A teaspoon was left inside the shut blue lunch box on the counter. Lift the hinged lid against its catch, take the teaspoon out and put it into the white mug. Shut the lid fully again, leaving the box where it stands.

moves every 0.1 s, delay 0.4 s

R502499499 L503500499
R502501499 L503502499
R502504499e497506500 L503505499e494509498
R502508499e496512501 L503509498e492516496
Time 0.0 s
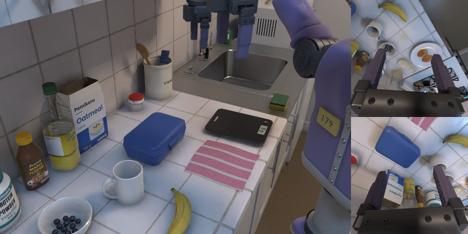C532 R516569456500600500526500403068e570532470 L522544373500600500526500403068e568521351

R502512499e496517501 L502513498e492520497
R502515499e496520501 L502516499e492522497
R502519499e496522501 L503520499e493524495
R502522499e496524502 L503524498e493525493
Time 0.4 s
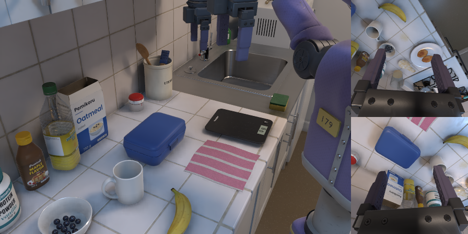C532 R516570456500600500526500403068e569533471 L522545373500600500526500403068e568522350

R502524499e496525502 L503525498e494525493
R502521499e496523501 L503522499e495523498
R502518499e497521500 L503519499e496522501
R502518500e497520499 L503519499e496521501
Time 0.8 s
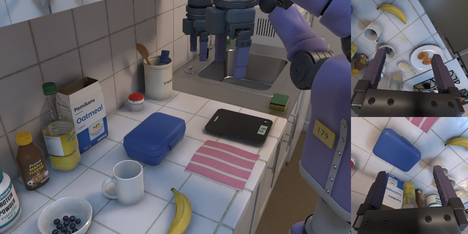C532 R516579456500600500526500403068e569542472 L521554373500600500526500403068e565531347

R502519500e497521500 L503520499e496522501
R502520499e496522500 L502520499e496522501
R502519499e496521500 L502519499e496521501
R502517499e497520499 L502519499e497521501
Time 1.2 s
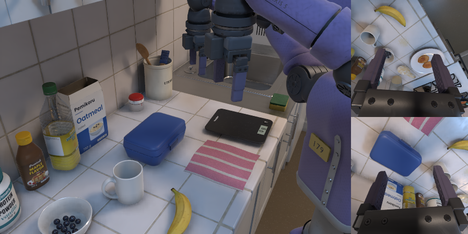C532 R516588456500600500526500403068e568553473 L522563372500600500526500403068e564540344

R502519499e497521499 L503520499e497522500
R503519499e496522499 L503520499e496522501
R503520499e496522500 L502520499e496522500
R502519499e496521500 L502520499e496521500
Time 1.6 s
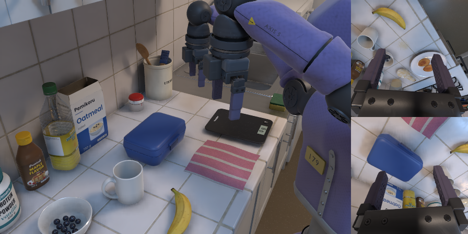C532 R516597456500600500526500403068e568563473 L521572372500600500526500403068e563549343

R501518499e496520499 L502519498e496521500
R502518499e496520499 L503518498e496521501
R502519500e496522500 L503519499e496522501
R502520500e496523500 L502521499e496522500
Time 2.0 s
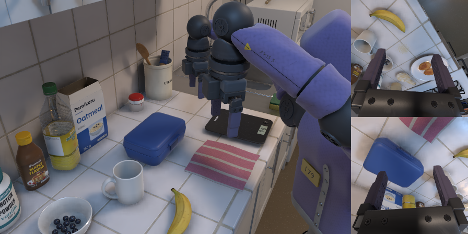C532 R516606456500600500526500403068e567573474 L521581373500600500526500403068e562558342

R502519499e496521499 L502520499e496522501
R502520499e496522499 L502521499e495523500
R502520499e496523500 L502521499e495523500
R502520499e496523500 L502521499e495522500
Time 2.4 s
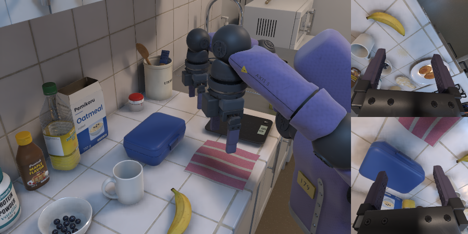C532 R516615456500600500526500403068e567582474 L521590372500600500526500403068e561567341

R502520500e496523500 L503520499e496522499
R502519500e496522500 L503519499e496522500
R503519499e496522500 L502519499e495522500
R503520499e496522500 L502520499e495521499
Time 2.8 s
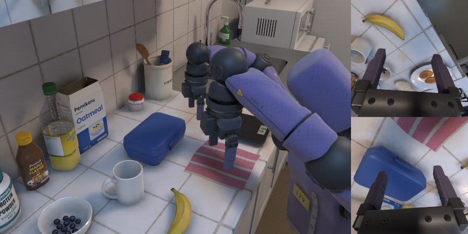C532 R516624456500600500525500403068e566593474 L521600372500600500526500403068e560577340

R502518500e496521500 L503519499e496520500
R502516500e496520499 L503517500e496520502
R502513499e496518498 L502513500e496520504
R502509499e497513498 L502510499e497515504
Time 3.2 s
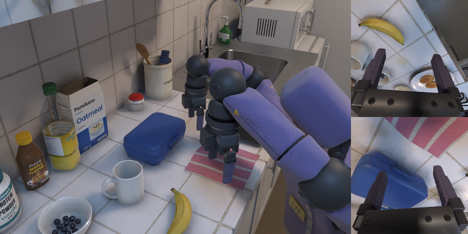C532 R516633456500600500526500403068e565604475 L521609372500600500526500403068e559586338

R503505500e498507499 L503506499e498508502
hold
hold
hold
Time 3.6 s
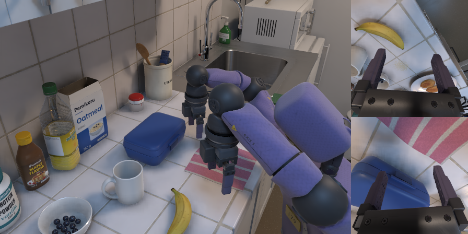C532 R516640456500600500525500403068e564613475 L522615372500600500526500403068e558594338

hold
hold
R502501504499499503500 L499502503502500502497
R503502510497499506500e507513507 L495504509505500505489
R505502515496498509500e513519510 L490508516508500508500
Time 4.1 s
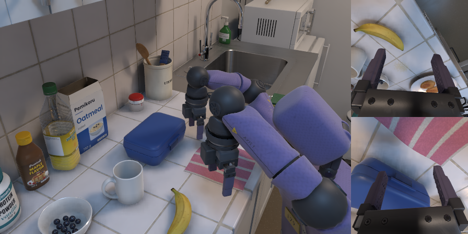C532 R516641456500600500526500403068e565615475 L522616372500600500526500403068e558596338

R505502518495497512500e518519510 L486511520511500511491
R504503518495497513500e524511507 L484512523512500512500
R504503518495497513500e529504503 L483511524513500512492
R504503517495497513500 L483511524513499513500
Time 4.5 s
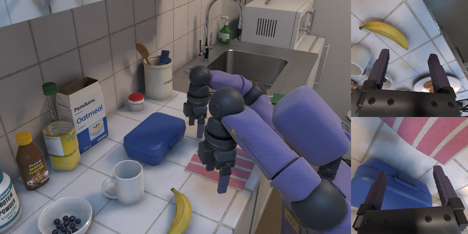C532 R517642459494600497527499404068e566618477 L520618376495600505526506404057e557596338

R502504516495498512500 L483511524513499513491
R500505513496500512500 L483510524513500513500
R498505511498503513500 L483510524513500513492
R496506508500506512500 L483510524514500513500
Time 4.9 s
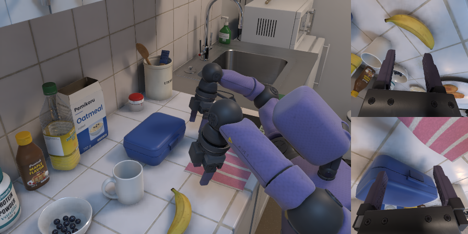C532 R518643467474596488532497405068e578624480 L512623386478595523523528407040e555599335

R495507506500508512500 L483510524513500513492e492509501
R493507504500508512500 L483510524513500513500e493507504
R493507503501508512500 L483510523513500513493
R493507502501508511500 L484510522513499513500
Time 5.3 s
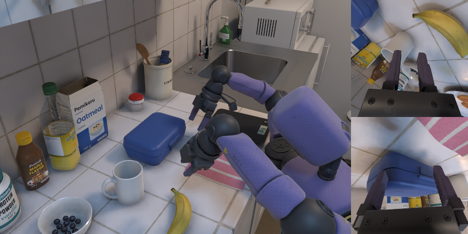C532 R517646473456588484531498405068e588628480 L504628398461583541516550415023e553603333

R493506501500507510500 L485509521513499512493
R495504501500505508500 L485509521514500512500
R498502500500503505500 L485512521514500511500
L483517525515500506500
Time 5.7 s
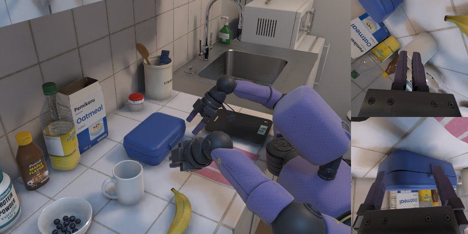C532 R513650475439579492519504402068e595631479 L496632409447564555505567426007e550606334

L481522528517500502500
R501500500 L480523526518500501500
L482522522517500501500
L488517516513499500500
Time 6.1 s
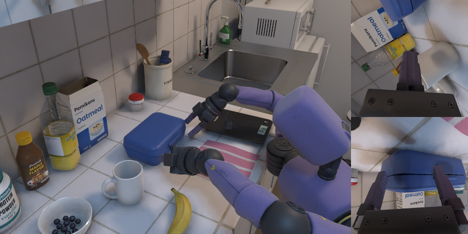C532 R511651476431572496512505401068e598632478 L489638419438543566494581442000e546610338

L493511509508499500500
L498505503504499501500
L501502500
L502500499501500500500
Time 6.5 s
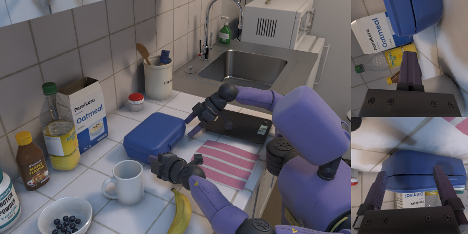C532 R511652476431572496512505401068e598632478 L480648431438525575494593464000e539630346

R501499499
hold
hold
R502499499 L503499499
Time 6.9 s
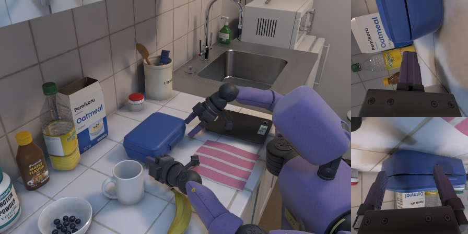C532 R511652476431572496512505401068e598632478 L478650433437521575494595469000e538638349

L504498498
R502498499
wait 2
R496501501 L498503503
R490502502 L495506507
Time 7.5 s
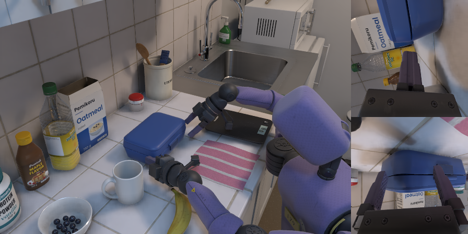C532 R511652476431572496512505401068e598632478 L479649433438521575494595469000e538638349

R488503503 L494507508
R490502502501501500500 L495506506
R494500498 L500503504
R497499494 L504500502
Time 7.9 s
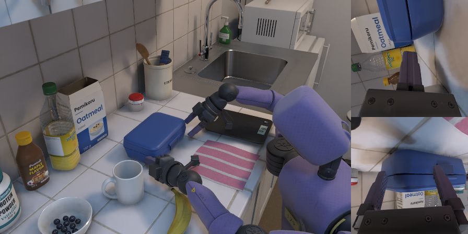C532 R510652476431572496512505401068e598632478 L478650433438521575494595469000e538638350

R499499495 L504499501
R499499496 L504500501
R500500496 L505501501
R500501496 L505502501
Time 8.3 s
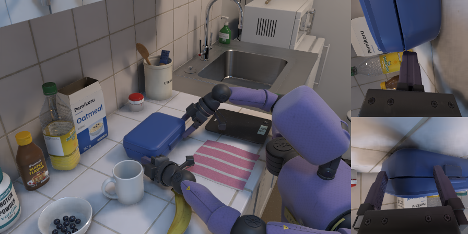C532 R505653477431573497511506401068e593632479 L475653437438521575494595469000e539639356

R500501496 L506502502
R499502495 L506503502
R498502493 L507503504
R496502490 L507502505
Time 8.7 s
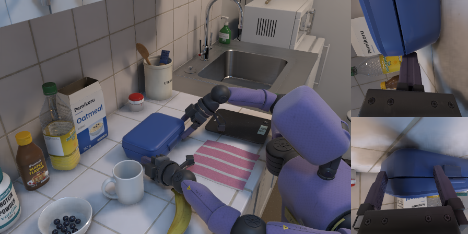C532 R505653476431573498510506401068e593631480 L475653437437520575494595469000e539639356

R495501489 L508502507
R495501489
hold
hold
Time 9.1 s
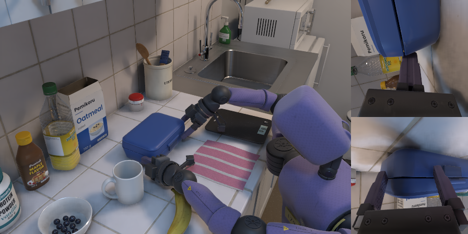C532 R505653476431572499509507401068e592631480 L475653437436520574494595469000e539640356

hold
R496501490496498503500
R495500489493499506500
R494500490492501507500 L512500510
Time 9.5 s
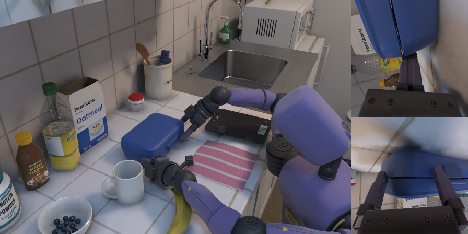C532 R504653475431573500508508401068e592631480 L474653436435521573495595469000e539641356

R494500490491503507500
R493499491491504508500
R493499491491505509500
R493500491493506509500
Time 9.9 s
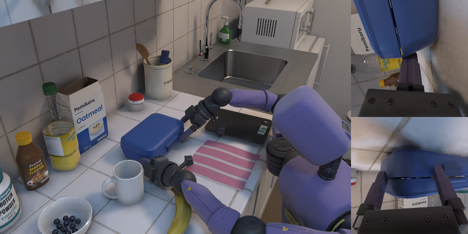C532 R504653474428569499506505400068e593631479 L474654436434521573495595469000e539641357

R494500490494505507500
R493500491494505504500
R493500492495505503500
R493501492496502502500
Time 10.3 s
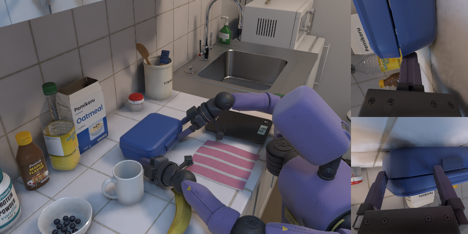C532 R503652474420560501496497400068e596632479 L474654436434521572495595468000e539641357

hold
R495500492
hold
R496500492
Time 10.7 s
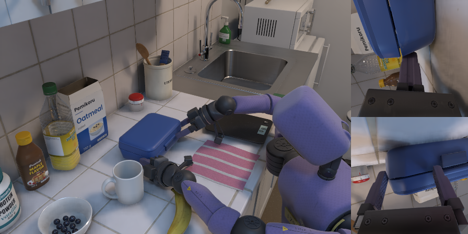C532 R502652474417556506487491401067e597632478 L474654436434521572495595468000e539641357

R499500491 L515499510
R502500491 L514499508
R503500492 L513499507
R504500493e498504501 L510499505
R504500495 L508499502
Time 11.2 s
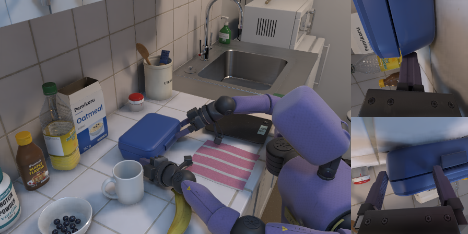C532 R502652474417556505487490401067e597633478 L474654436434521572495595468000e539641357

R504499497 L506499500500503500500
R506499499 L504499498
R506499500500499500500 L503498497
R505499501502497497500 L502498496500500500500
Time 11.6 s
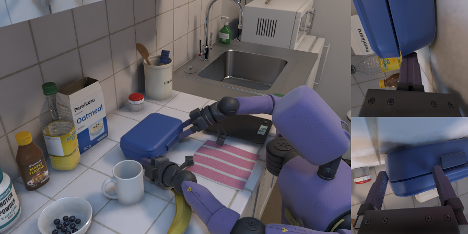C532 R504652473417556505487490401067e600633478 L475654436435521573495595469000e539640356

R502498501503495493500 L501499497500498500500
R501498502504494489500 L500498497500497500500
R501499503506492488500 L499498497500497500500
R501499503506488492500 L500498497500497500500
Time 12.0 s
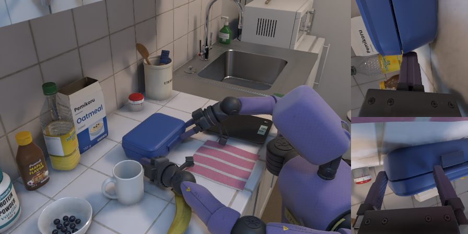C532 R506653473417556504488489401068e602634477 L475653436437521575494595469000e539639355

R500499503505486496500
R500498502504488498500
R500499501503492499500 L502499499
R501499500501496500500
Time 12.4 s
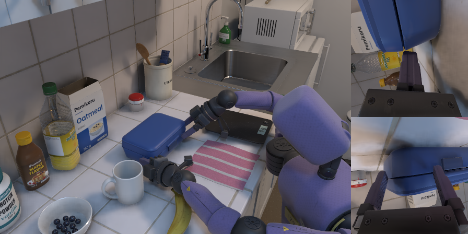C532 R507652474426567500497497400068e597631478 L474653435434521572496595468000e539639356

L503499498
hold
hold
hold
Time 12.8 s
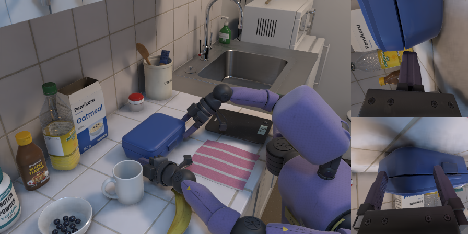C532 R506652476430571491515503401068e594632479 L473653435433521571496595468000e539640356

hold
L504500499
hold
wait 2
R499500501 L503500501501500501500
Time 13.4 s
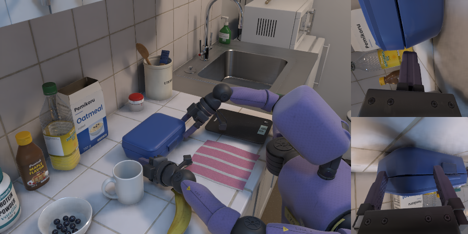C532 R506652476430571491516503401068e594632479 L473652435433521571496595468000e539640356

R497501501500501499500 L503500503501501501500
R497500499 L504500503
R498499496501501500500 L505499502
R499499495 L505499501
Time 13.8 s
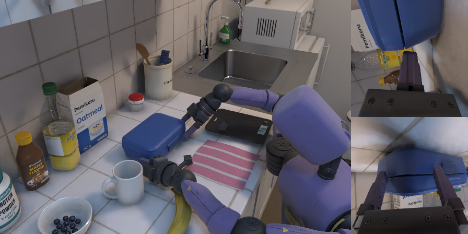C532 R506652476430571491516503401068e594632479 L473653435433521571496595468000e539640355

R500499495 L504500501
R500500496 L505500502
R499501496 L506501503
R499502496
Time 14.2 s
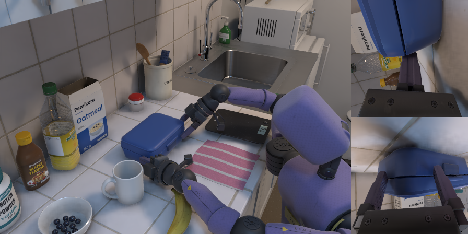C532 R504653475431572492514503401068e593631480 L474653436434520572495595469000e539641357

R498502495 L507501504
R497502493499499500500 L508501506
R496502491498499501500 L509501507
R495502490 L509501509
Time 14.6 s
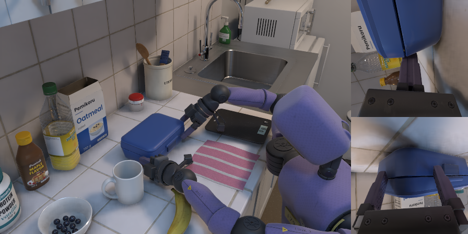C532 R504653475430572493514504401068e592631480 L474653436433520571496595469000e539641357

R495501489497498501500 L510501510
hold
hold
R495501489496498502500 L511501509
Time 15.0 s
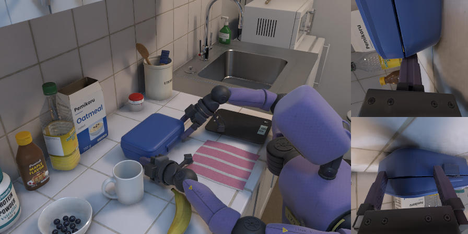C532 R504653475430571494512504401068e592631480 L474653436432520570496595469000e540642357

R494501487494500505500 L510501508
R494501487493501506500
R495500489493502506500 L512500509
R495501490493503506500
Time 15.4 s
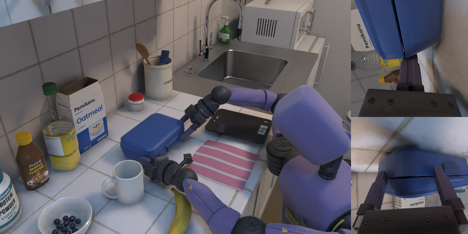C532 R504653474429571494512504401068e592631480 L473653436431520570496595469000e540642358

R495501489494503507500
R495501489494502506500
R496501490494501504500
R496501490494501503500
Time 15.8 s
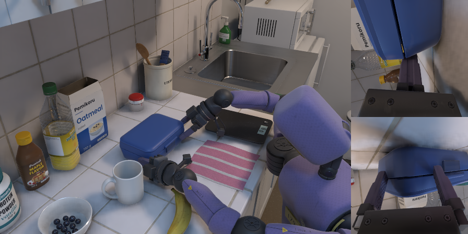C532 R504653473424564495506500400068e595631479 L473653436431520569496595469000e540642358

R495501490495500503500 L513500510
R495501491495500502500
R496501491495500502500
R496501491495500501500
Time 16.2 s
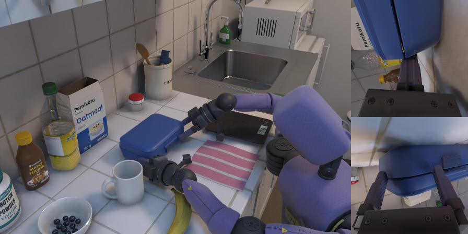C532 R504652472419558497500495400068e598632478 L473653435431520569496595468000e540642358

R495501491495500501500
hold
hold
R496502492500498498500
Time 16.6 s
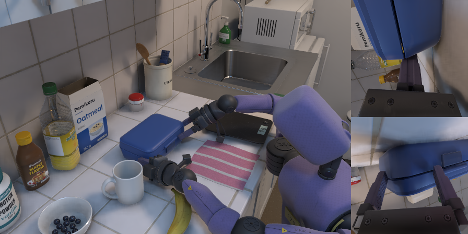C532 R504652472417555497498491400068e599632478 L473653435431520569496595468000e540642357

R496503492502498496500 L514500510
R497503492504499495500
R497504492505499494500e485499505 L515500510
R497504492505500494500e484499505 L516500510
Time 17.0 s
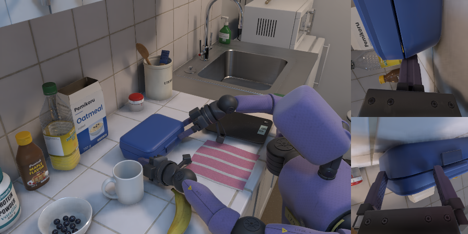C532 R504652472417555497497490401068e599633478 L473653435431520569496595468000e540642358

R498504493505501495500e485494503
R498504492504502495500 L516499511
R498503491503503496500
R498503492501505498500 L515500511
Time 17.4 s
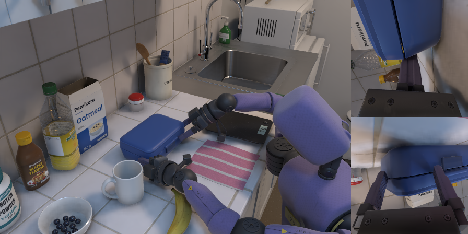C532 R504652472422562502496497400068e597631478 L473653435430520569496595468000e540642357

R498503492500505499500 L515500511e500495503
R497503492500505499500 L515500512
R497503492500505500500
hold
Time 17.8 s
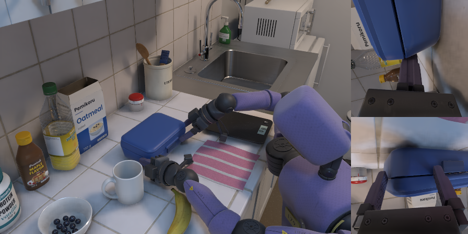C532 R506652471426567510489503401068e595628478 L474653435430520569497595468000e539643357

R496503494500499500500
hold
hold
R496503493500500500500
